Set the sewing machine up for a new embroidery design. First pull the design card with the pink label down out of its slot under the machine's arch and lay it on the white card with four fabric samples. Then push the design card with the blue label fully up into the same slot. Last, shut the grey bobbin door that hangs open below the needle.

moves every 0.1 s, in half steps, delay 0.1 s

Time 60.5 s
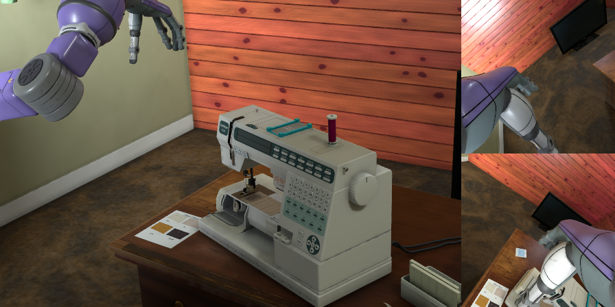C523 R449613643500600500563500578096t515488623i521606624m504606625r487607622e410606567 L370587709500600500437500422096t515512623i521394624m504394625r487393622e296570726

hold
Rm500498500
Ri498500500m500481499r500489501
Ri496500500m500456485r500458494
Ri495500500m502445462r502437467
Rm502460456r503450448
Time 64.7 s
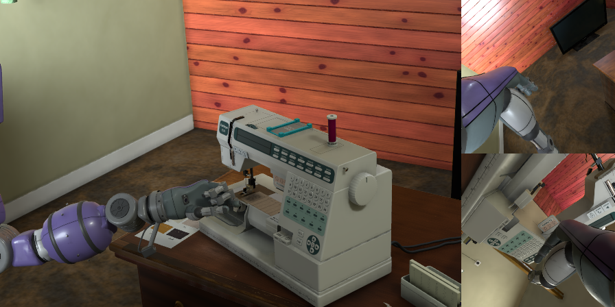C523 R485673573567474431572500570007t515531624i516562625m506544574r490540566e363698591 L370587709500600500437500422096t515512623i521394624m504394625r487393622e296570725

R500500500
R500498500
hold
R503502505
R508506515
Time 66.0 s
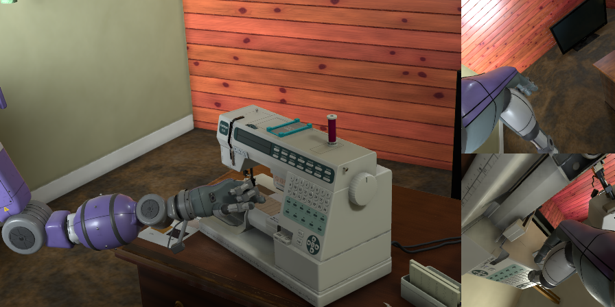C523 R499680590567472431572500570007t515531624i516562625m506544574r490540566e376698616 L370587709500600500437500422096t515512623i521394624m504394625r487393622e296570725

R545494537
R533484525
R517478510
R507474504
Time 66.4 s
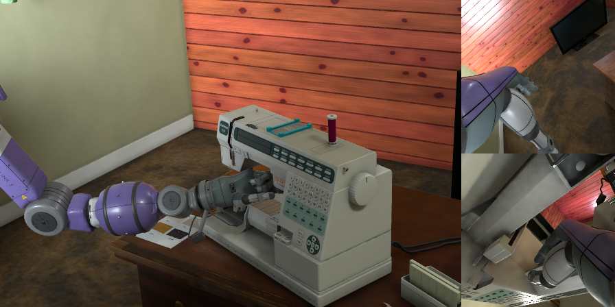C523 R509678598567472431572500570007t515531624i516562625m506544574r490540566e385693625 L370587709500600500437500422096t515512623i521394624m504394625r487393622e296570726

R500474502
R498476500
R500484500
R500494500
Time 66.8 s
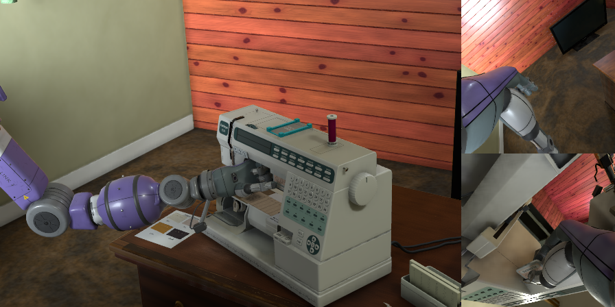C523 R509673598567473431572500570007t515531624i516562625m506544574r490540566e386693622 L370587709500600500437500422096t515512623i521394624m504394625r487393622e296570726

hold
Rr500500501
hold
Rt500504500i500497500
hold
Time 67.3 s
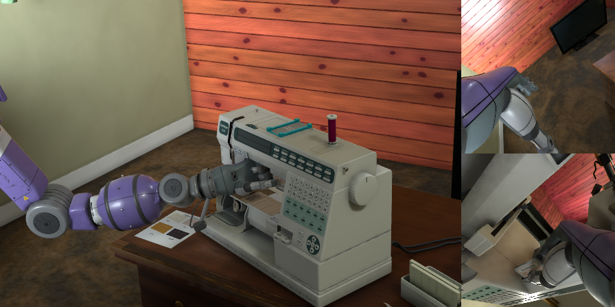C523 R509672598567472431572500570007t515531624i516562625m506544574r490540566e386693621 L370587709500600500437500422096t515512623i521394624m504394625r487393622e296570725

Rt500504500i500496500
Rt500504500i500496500
hold
Rt500504500i501496500
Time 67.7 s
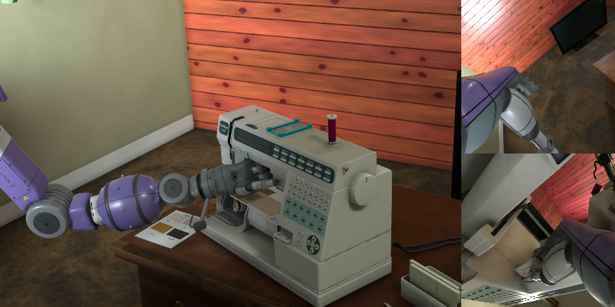C523 R509672598567472431572500570000t515536624i516557625m506543574r490540566e386693621 L370587709500600500437500422096t515512623i521394624m504394625r487393622e296570725

Rt500504500i501496500
Rt499500500i501496500
Rt500501499i500499499
Rt502519492i503482492m500500498r500501498
Rt505535482i507468481m500500497r501500497
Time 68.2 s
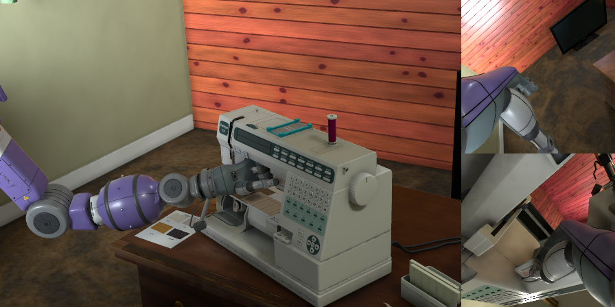C523 R509672598567472431572500570000t515537624i517555626m506543574r490540566e386693621 L370587709500600500437500422096t515512623i521394624m504394625r487393622e296570725

Rt506542474i508460472m500500497
Rt506541474m500500497r501500497
Ri509462472m500500497
Rt507540475i509461472m500500497r500500497
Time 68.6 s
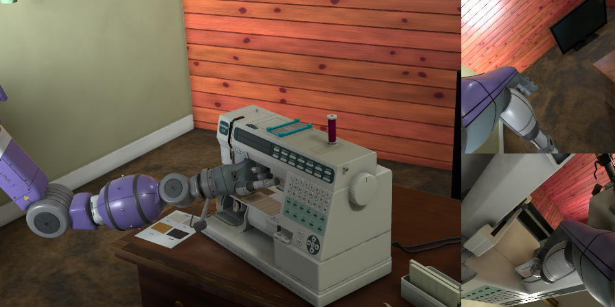C523 R510672598567472431572500570000t515541623i517553625m506544571r490540564e386693622 L371587709500600500437500422096t515512623i521394624m504394625r487393622e296570725

Rm500500497r500500497
hold
R500498498m500500497r500501497
R500504498
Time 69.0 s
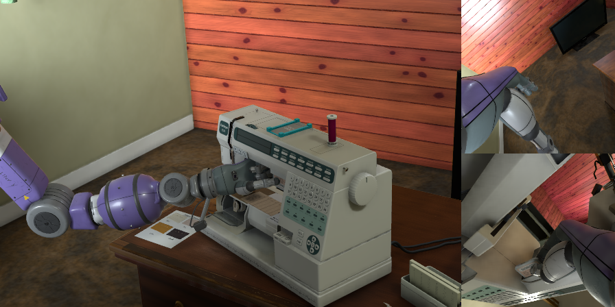C523 R510672598567472431572500570000t515541623i517553625m506544567r490541561e386693622 L371587709500600500437500422096t515512623i521394624m504394625r487393622e296570725

R500510498m500500497r500501497
R500518500
R500522502t507538477i509463474m500501498r500501498
R500520502t506531483i507468481m500501498r500501498
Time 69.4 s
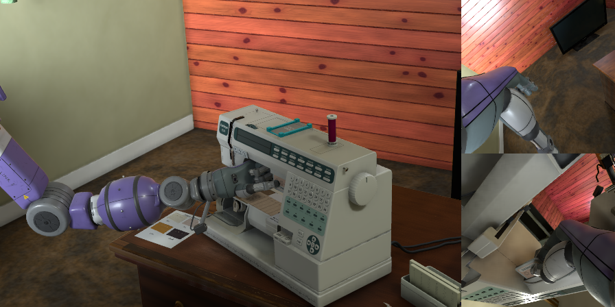C523 R510674598567472431572500570000t515541623i517553625m506544564r489542557e386693623 L370587709500600500437500422096t515512623i521394624m504394625r487393622e296570726

R500514500t505524489i505475487m500501498r500501498
Rt504518492i504481491m500501498r500501498
Rm500501500r500500499
Rt504521491i504479490
Rt505526488i505475486m500500501
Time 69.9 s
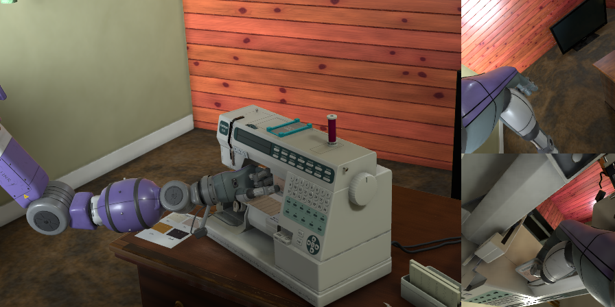C523 R510676598567473431572500570000t515540623i516553625m507546562r489544555e386692624 L370587709500600500437500422096t515512623i521394624m504394625r487393622e296570726

R498506500t505525489i505476487r500500501
R498512500t504521491i504480490
R500518500t503512496i502488495m500500499r500501499
R500524502t503506498i501494498r500500499
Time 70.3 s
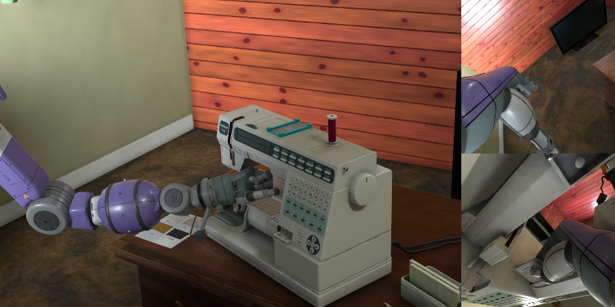C523 R509678598567473431572500570000t515540623i516553625m507546562r489544556e386693625 L370587709500600500437500422096t515512623i521394624m504394625r487393622e296570726

R500526502t503505499i501495499m500499500
R500522500t502504499i500496499m500499502r500499502
R500516500i500496499m500499503r500499503
R500508500t501504499i500497499m500499504r500499503
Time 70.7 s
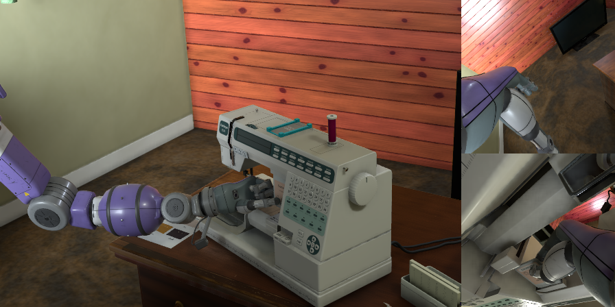C523 R509683598567473431572500570000t515539624i516554625m507545563r489543556e386692628 L370587709500600500437500422096t515512623i521394624m504394625r487393622e296570726

Rt501503499r500499503
Rm500500503
Rr500499502
R495498497
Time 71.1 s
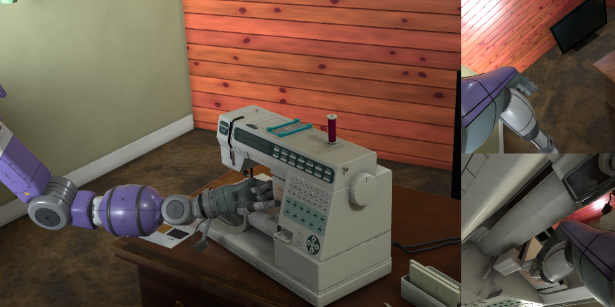C523 R509684598567473431572500570000t516538624i516554625m507544567r490542559e386691628 L370587709500600500437500422096t515512623i521394624m504394625r487393622e296570726

R485498489500500502500
R470498476501500504500
R450498460501500506500
R433496452504502507500
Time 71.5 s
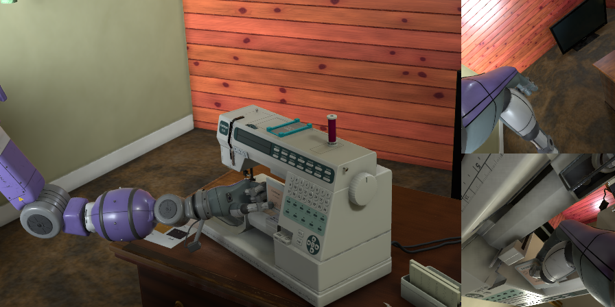C523 R505684595568474431572501570000t516538624i516554625m507544568r490541560e382694624 L370587709500600500437500422096t515512623i521394624m504394625r487393622e296570726

R425494452506502509500
R426496466507502513500
R427500488511502522500t501505499i501496499e435506425
R436504515515502527500i501495498e453500449
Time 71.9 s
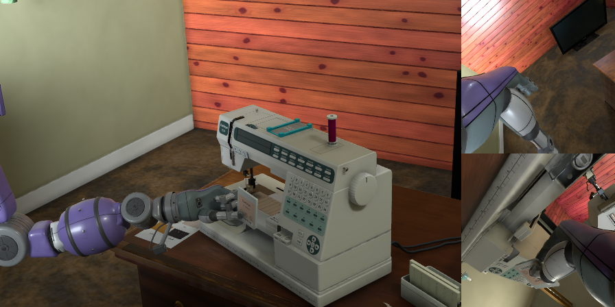C523 R488684586569485429572504569000t516538624i516554625m507544568r490541560e367700605 L370587709500600500437500422096t515512623i521394624m504394625r487393622e296570726

R449508536517504531500t501506498i501494498m500500499e476500477
R460512548518504533500t501507498r500501499e496498491
R466510555518504533500t501508498i501494498m500500498r500501498e511494487
R468510555516504533500t501507498i501493498e525492482
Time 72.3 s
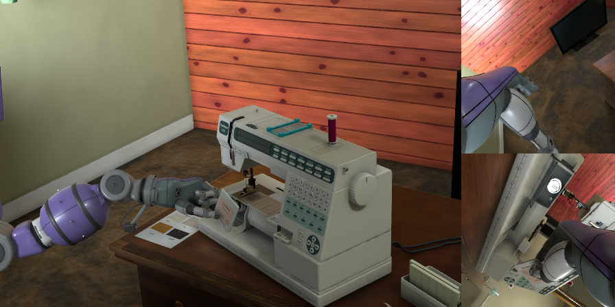C523 R478687595568510427572512569000t516539624i516554625m507544567r490542559e360700597 L370587709500600500437500422096t515512623i521394624m504394625r487393622e296570726

R466510555516504535500m500500498e530496497
R467510553518504535500r500500499
R468510555518504533500
R468512555518504533500t501506498i501494498
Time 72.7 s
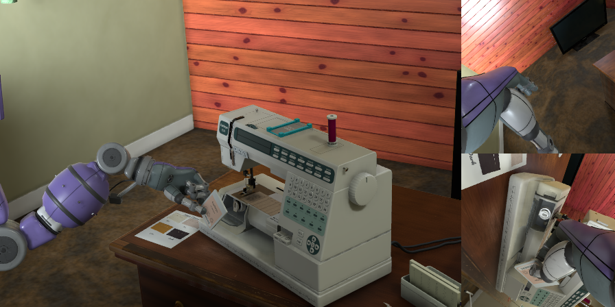C523 R470690607560536429569521569000t515539624i516554626m507544565r490542558e365699597 L370587709500600500437500422096t515512623i521394624m504394625r487393622e296570726

R467510553518504533500t501505498i500495498
R468510555518504535500t501504499i500496499m500500502r500500501e535494543
R469510552518504535500r500499502e539490526
R469512552518504535500m500500502e536490531
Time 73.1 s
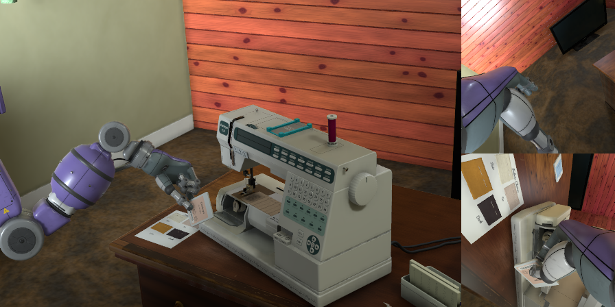C523 R462693619546559434565528570000t515538624i516554626m507544566r490542558e372699607 L370587709500600500437500422096t515512623i521394624m504394625r487393622e296570726

R469512550516502533500i501496498m500500502r500499502
R467512553518502533500
R469512554518504533500e526488539
R471512552518504533500e529486528
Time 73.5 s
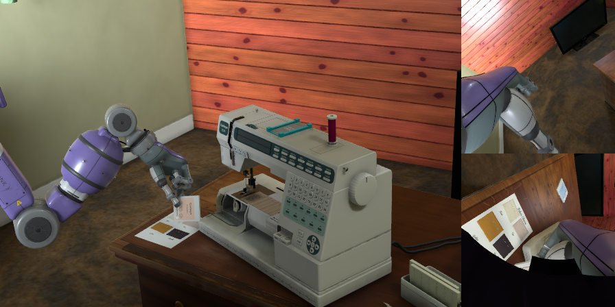C523 R455696631529576442559534573000t515538625i517554625m507544568r490541560e378697616 L370587709500600500437500422096t515512623i521394624m504394625r487393622e296570726

R471512552518504533500e524486531
R472512548515504529500e517490529
R480508539514502524500e530488479
R488506521509500514500e544482426
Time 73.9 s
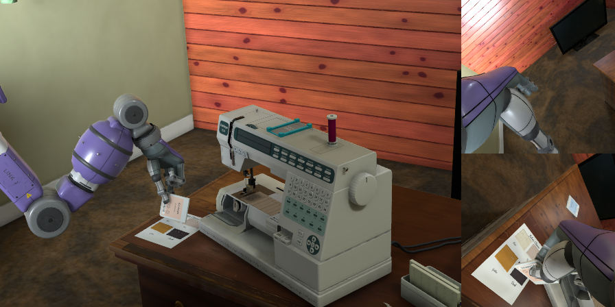C523 R448699642508587452553537576000t515538625i517554625m507544568r490541560e383694622 L370587709500600500437500422096t515512623i521394624m504394625r487393622e296570726

R493504504504500507500e531486439
Re511494477
hold
R500500502
